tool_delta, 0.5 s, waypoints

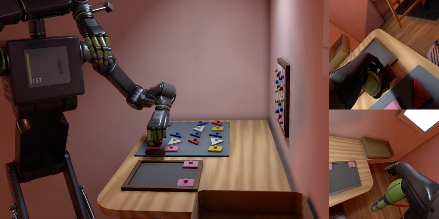R -212 114 1228, 0 100 0, 56 0 -83, 96, tips 15 -12 123, 21 106 124, 4 106 125, -13 107 122, -28 104 102. L -62 474 1425, 0 100 1, 36 -1 93, 3, tips 18 -34 106, 19 -58 108, 7 -45 63, -10 -42 56, -22 -42 51. Base. Camera 1311, -1 23 97, 100 6 0

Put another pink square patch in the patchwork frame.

R500500500500500500500 L495411515501500500497t501497499i501506497m500500500r500501501l500500500 B500500500
